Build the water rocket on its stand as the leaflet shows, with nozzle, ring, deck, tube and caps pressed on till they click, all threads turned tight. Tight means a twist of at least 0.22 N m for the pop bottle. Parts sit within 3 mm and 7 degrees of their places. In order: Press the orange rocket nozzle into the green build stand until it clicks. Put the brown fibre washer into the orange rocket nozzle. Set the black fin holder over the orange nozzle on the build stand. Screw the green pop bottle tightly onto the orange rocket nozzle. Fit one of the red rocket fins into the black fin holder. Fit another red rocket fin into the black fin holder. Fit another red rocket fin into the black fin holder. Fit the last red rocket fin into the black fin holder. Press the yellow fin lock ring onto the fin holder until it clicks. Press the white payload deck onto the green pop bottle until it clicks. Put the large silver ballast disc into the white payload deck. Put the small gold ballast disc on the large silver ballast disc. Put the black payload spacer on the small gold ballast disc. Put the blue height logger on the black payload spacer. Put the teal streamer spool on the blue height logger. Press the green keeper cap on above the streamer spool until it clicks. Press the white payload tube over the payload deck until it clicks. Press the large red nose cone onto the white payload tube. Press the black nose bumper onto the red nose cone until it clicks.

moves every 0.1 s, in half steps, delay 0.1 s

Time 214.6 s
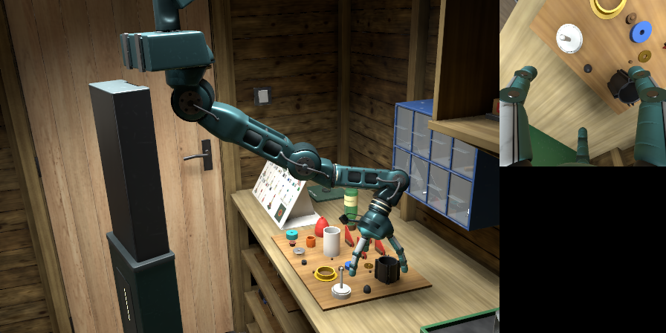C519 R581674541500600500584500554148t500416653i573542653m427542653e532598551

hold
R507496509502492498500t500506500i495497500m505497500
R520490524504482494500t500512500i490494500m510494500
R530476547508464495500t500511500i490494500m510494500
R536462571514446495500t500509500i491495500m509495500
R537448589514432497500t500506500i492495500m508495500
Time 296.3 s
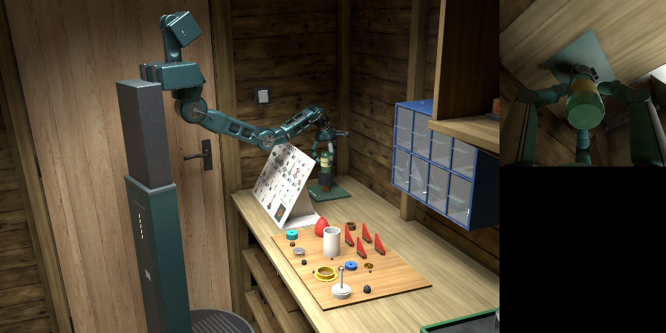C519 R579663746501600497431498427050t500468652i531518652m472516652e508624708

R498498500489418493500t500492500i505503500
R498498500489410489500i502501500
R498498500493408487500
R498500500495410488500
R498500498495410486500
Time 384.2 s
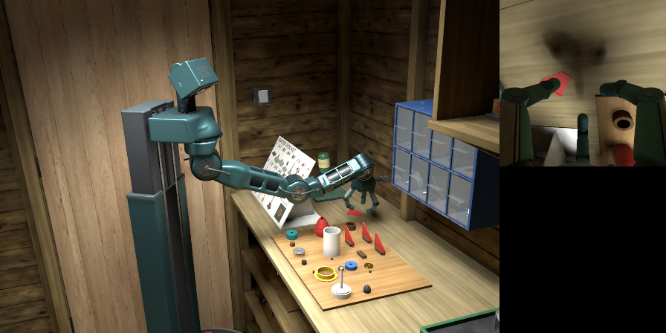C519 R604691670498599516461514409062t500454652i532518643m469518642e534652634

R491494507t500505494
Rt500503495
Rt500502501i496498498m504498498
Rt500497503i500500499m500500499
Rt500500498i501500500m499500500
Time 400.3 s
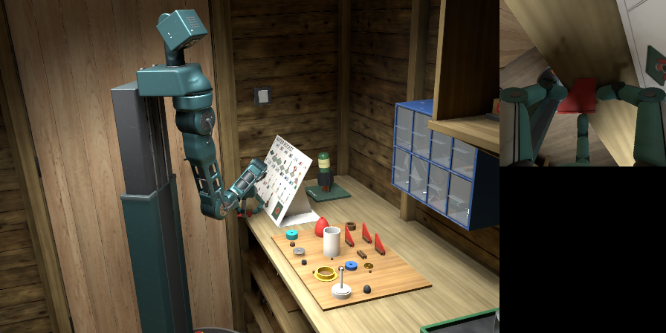C519 R487705697499600501574501433050t500465638i528516638m472516638e460666636

Ri504502502m498501501
Ri505503502
hold
Rt500498500
R502498500i504502503
R502484500t500499500m499501501
R502470500t500501500
R500460500t500502501i499499500m500500501
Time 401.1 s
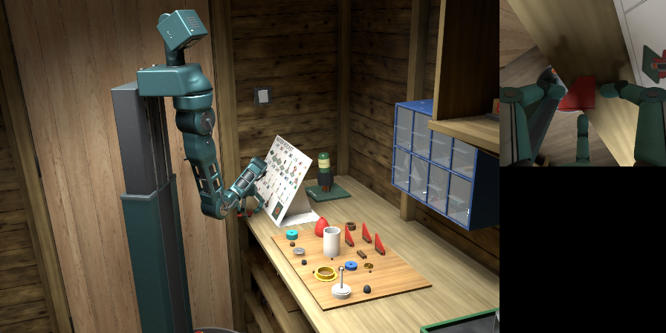C519 R487702697500600501574501433056t500463638i532519641m470517639e461666636

R500458500i498499499
R500462500i497498498
R500470500t500501500
hold
hold
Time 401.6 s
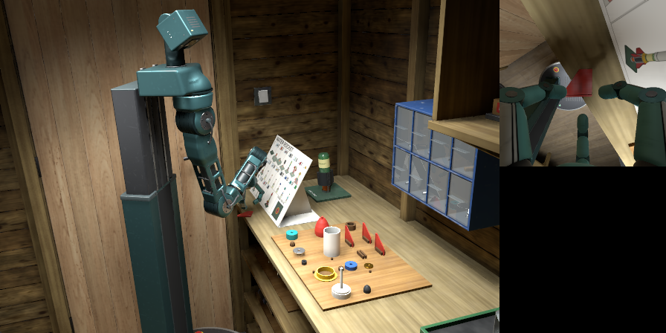C519 R487693697500600501574501433053t500465639i530517639m470517639e463665639

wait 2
Rt500499501i501501501m499500501
Rt500490507i509505507m492505507
Rt500477513i524514514m477513514
Rt500464512i531518512m469518512
Rt500466506i529517506m471517506
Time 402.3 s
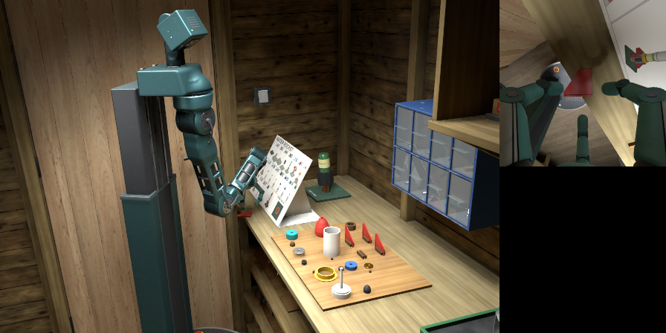C519 R487693697499600501574501433075t500454647i540523647m460523648e463665639

Rt500474500i521512500m479512500
hold
Rt500495499i505503499m495503499
hold
hold
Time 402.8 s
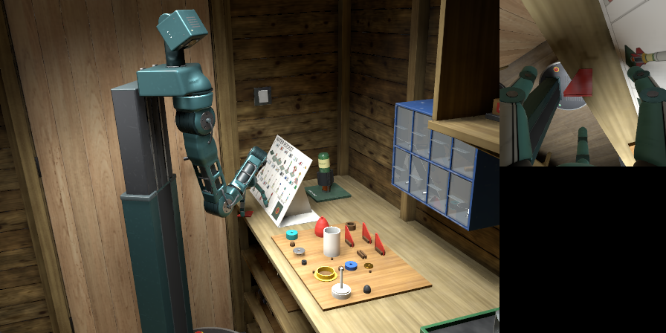C519 R487693697499600501574501433148t500416653i572542653m427542653e463665639

R493500481504498498500t500512500i495497500m505497500
R483502461508496497500t500513500i490494500m510494500
R469498437512496495500t500511500i490494500m509495500
R458492420518496495500t500506499i491495499m509495499
R448484420521494494500t500505500i491495500m509495500
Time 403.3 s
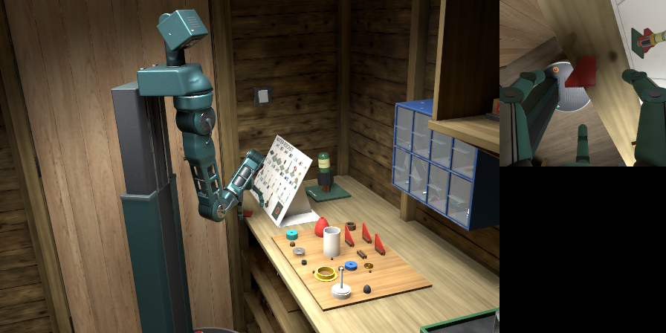C519 R484693689502600507575503434129t500429653i563537653m436537653e457666630

R448478428517496491500t500504500i490494500m509495500
R458478448513496493500t500505500i489494500m510494500
R472484470508498497500t500507500i490494500m509495500
R487492487t500508500i490494500m509495500
Rt500508500i490494500m510494500
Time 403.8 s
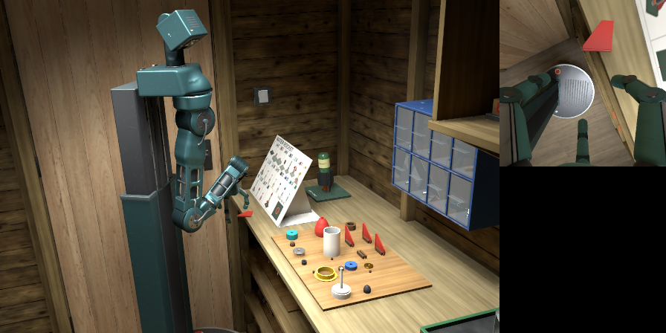C519 R472688673507597522578508438101t500437653i548528653m450529653e437665613

R500500500t500508500i490494500m510494500
Rt500508500i490494500m510494500
Rt500508500i490494500m511494500
Rt500511500i489494500m511494500
Rt500512500i489494500m511494500 B500500505
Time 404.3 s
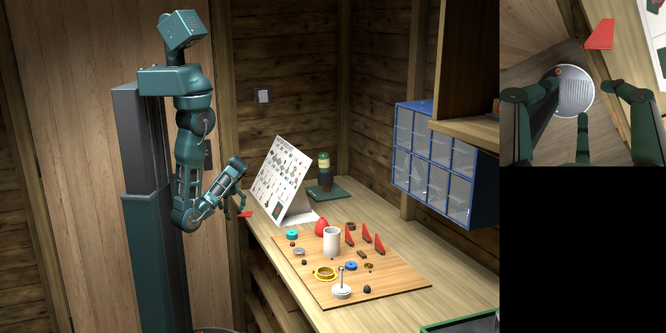C519 R471687673507597522578509438070t500450653i534519653m465520653e437665612

Rt500512500i489494500m511493500 B501500514
Rt500513500i495497500m510494500 B501500524
Rt500513500i495497500m506497500 B501500533
R500500500500498500500t500513500m504498500 B501500541
Rt500502499i494497498m505497498 B502500549
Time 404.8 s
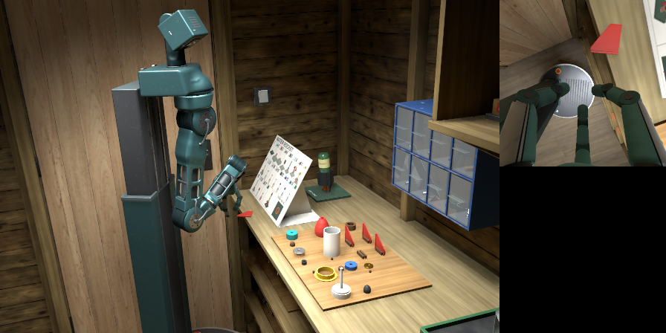C519 R469687675505597522582509443035t500470653i521512653m480512653e438665613

Rt500504498i491495497m508495497 B502500556
Rt500502499i499499499m501499499 B502500562
Rt500506499i497499499m503498499 B502500567
Rt500506499i497498498m503498498 B503500571
Rt500504499 B503500575
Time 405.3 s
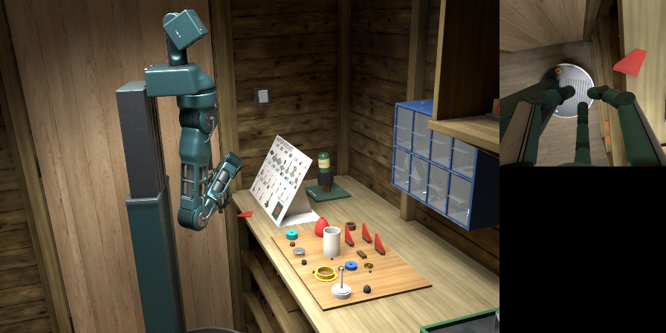C519 R459687682500597523593509464021t500478651i515509651m485509651e443665614

Rt500497501i503502501m496502501 B503500578
Rt500497502i506504503m494504503 B502500580
R498500500 B502500580
B503500579
B503500578
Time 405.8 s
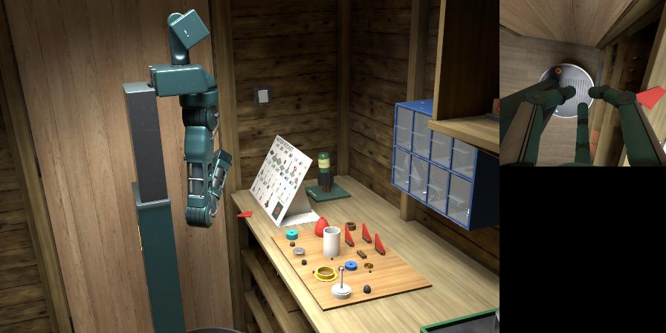C519 R444687688493597522599509493024t500479652i517510652m483510652e449665618

B502500574
B502500570
B502501565
R500500500 B502500560
B502500554
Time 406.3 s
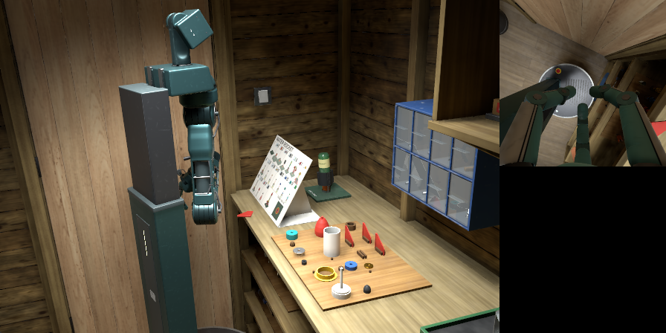C519 R428687688487597519597508521026t500479653i518511652m482510653e453665623

B502500546
B501500538
B501500529
R500500500 B500500520
B500500511
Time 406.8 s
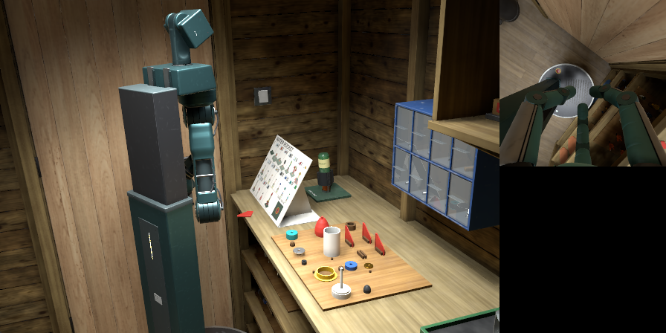C519 R420687687484597517593509537026t500479653i518511652m482510653e454665627

B496500504
B485500500
B469500500
B457500502
B453500503
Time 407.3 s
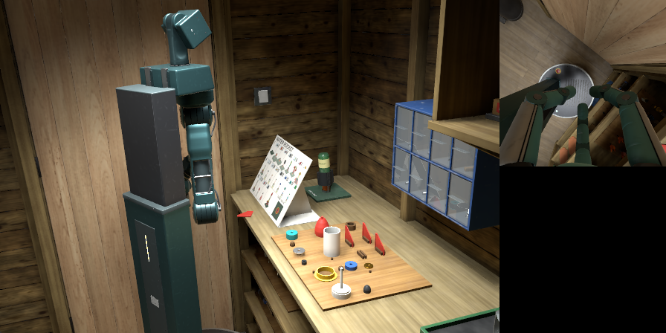C519 R415688683484597516592509538026t500479653i518511652m482510653e450665622

B458500503
B470500503
B486500502
hold
hold
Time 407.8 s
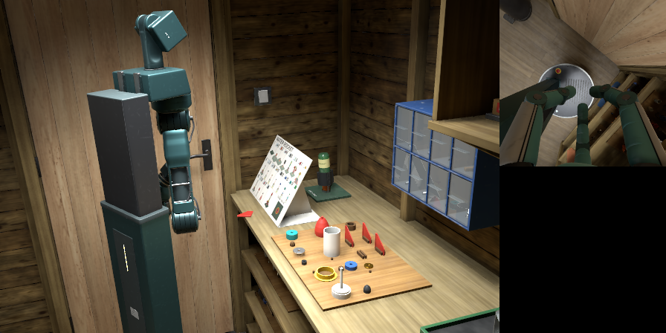C519 R400687667484597517592508539026t500479653i518511652m482510653e437665609

hold
hold
hold
hold
hold
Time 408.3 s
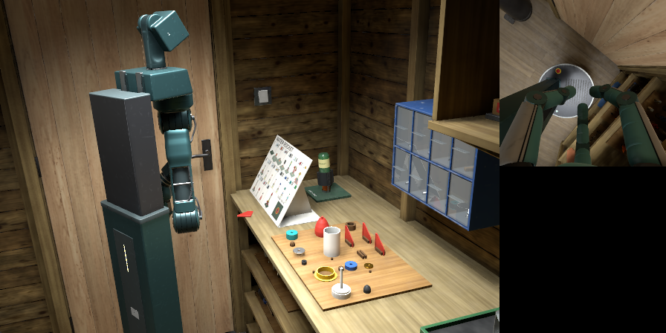C519 R401687668484597517592508539026t500479653i518511652m482510653e437665609

hold
hold
R508520503510486497500
R515542507521470492500
R524566506531450488500
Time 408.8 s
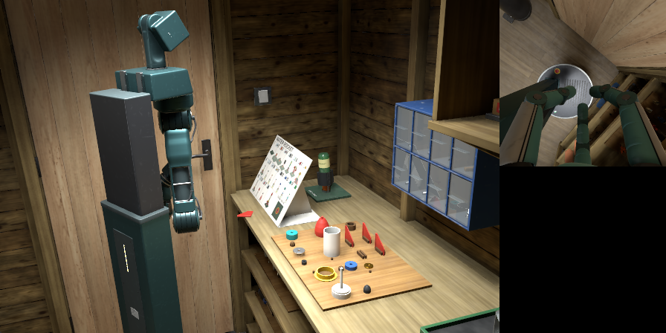C519 R402689669484597519590506542026t500479653i518511652m482510653e437665608

R530586500537432487500
R528598502535418485500
R525604508532410480500
R527604514524406478500
R528602520516406477500
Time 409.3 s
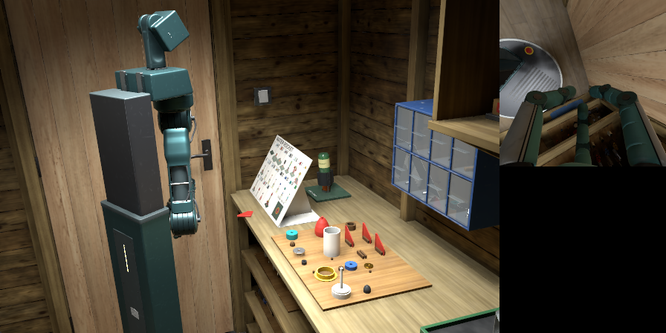C519 R409713671478591536545477586026t500479653i518511652m482511653e436663600

R532594525506404476500
R538584527496404476500
R545568536486406475500
R551552542480406472500
R556528547472408472500
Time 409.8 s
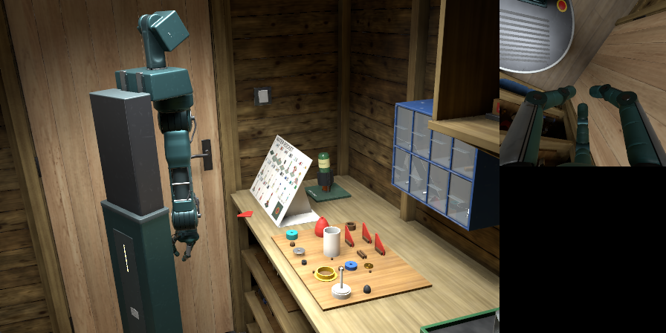C519 R419738677472595514455475586026t500479653i518511652m482511653e434667620

R560506547466412471500
R565484541460416471500
R567470536454418472500
R568458530450418472500
R568448524448420472500
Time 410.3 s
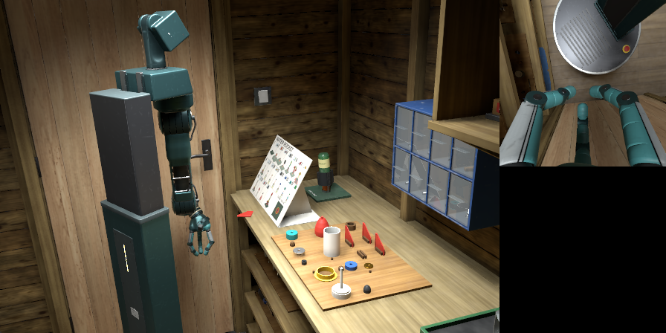C519 R437739687505594467404513525026t500479653i518511652m482511653e429664649

R567442521446422470500
R565438519444424469500
R561440519444426467500
R555442518445426465500
R547446518445428463500
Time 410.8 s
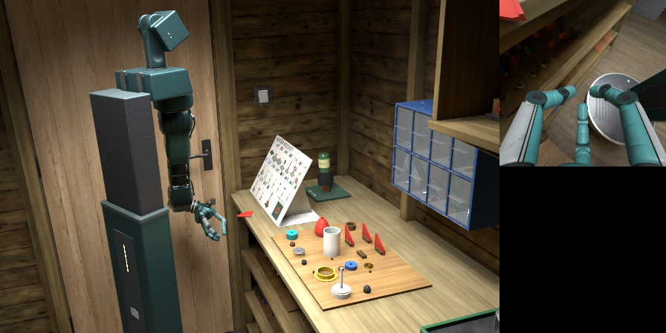C519 R457722692561561449423530444026t500479653i518511652m482511653e425662655

R539450517445428461500
R525456516449432460500
R513458515455440460500
R505466512466456469500
R499478508478472478500
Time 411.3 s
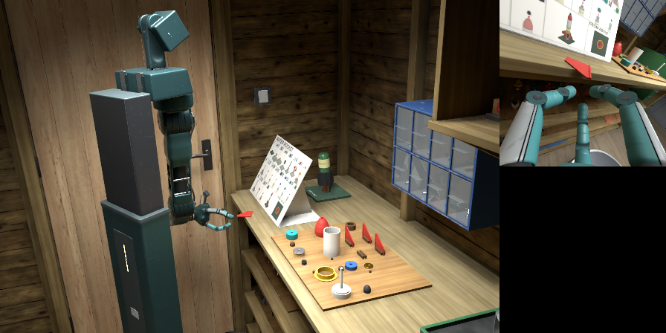C519 R467707698598512483482506402026t500479653i518511652m482511653e429666639

R498490504489486487500
R500498502
hold
hold
hold
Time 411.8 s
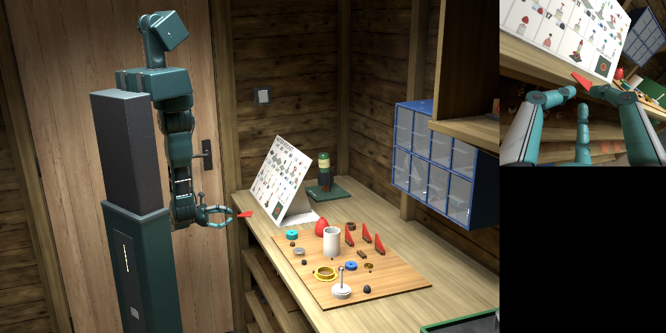C519 R467704699600500496496497400026t500479653i518511652m482511653e431667634

hold
R514502495500490502500
R527502492500480502500
R529500492500480500500
R525500494500486500500
R520502498500492500500
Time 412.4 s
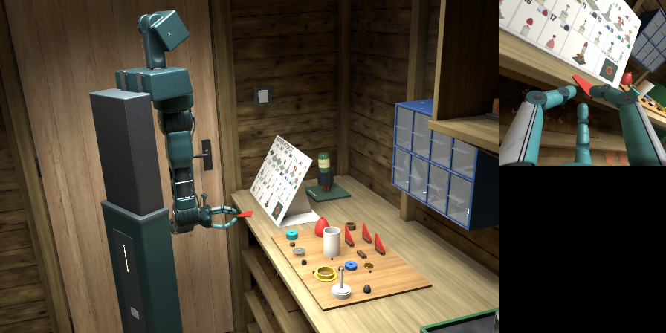C519 R472704699600501507507497400026t500479653i518511652m482511653e434667626

R516502501
R516500503
R516500501
R516500499
R516500501
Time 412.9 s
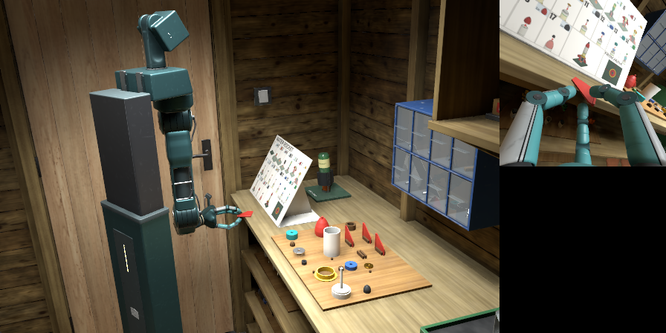C519 R477704699600501510510497401026t500479653i518511652m482511653e435667622

hold
hold
Ri494497501m506497501
Rm506496500
Ri493496499m507496499
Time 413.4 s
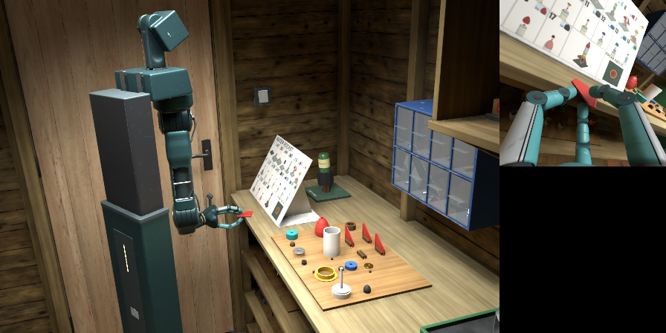C519 R478704699599501510510497401022t500480652i516509653m484509653e435667622

Ri491495497m509495497
Ri491495497m509495497
hold
Ri492496497m507496497
Ri490494495m510494495
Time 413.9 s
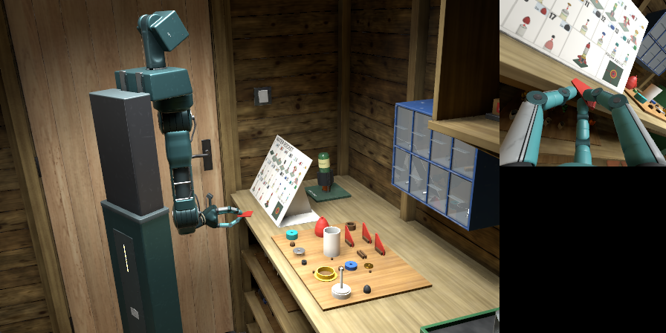C519 R478704699599501510510497401009t500480652i508505652m492505652e435667622

Ri489494494
Ri488493492m511493493
R504500498m512493492
hold
R504498498
R502486498
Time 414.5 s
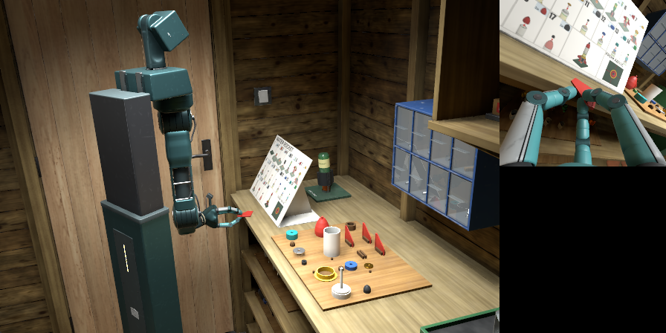C519 R478704699599501510510497401008t500480652i507504652m493504652e435667622

R500470498
R500464500
R498470500
R496482500
hold
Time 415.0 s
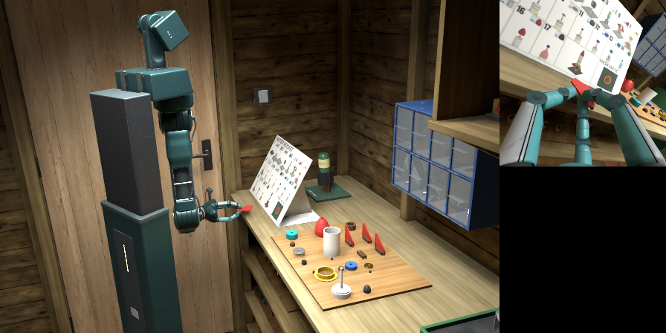C519 R478697699600501510510497401008t500479652i507504652m493504652e436666618

R500498500
hold
hold
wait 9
R502476506506504502500
R507450515511510509500
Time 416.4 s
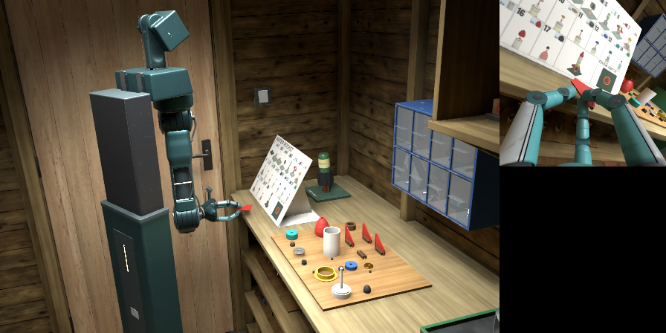C519 R478697699600501510510497401008t500479652i507504652m493504652e436666618

R516424531528522524500
R524406548547532538500
R529400561558538549500
R533398569564540555500
R534396573566536555500
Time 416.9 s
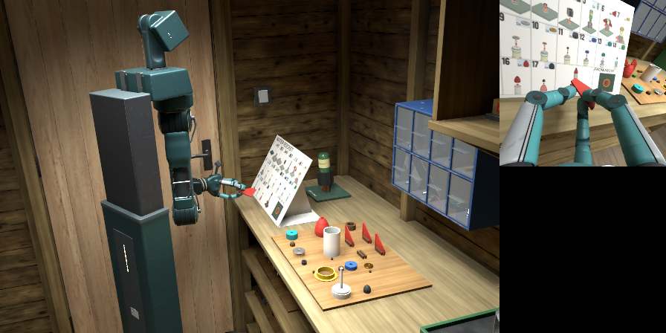C519 R483676708595528491483529406008t500479652i507504652m493504652e433667631

R538392575564530551500
R542394574555524545500
R549394570547520538500
R559398567536518531500
R571402562526518524500
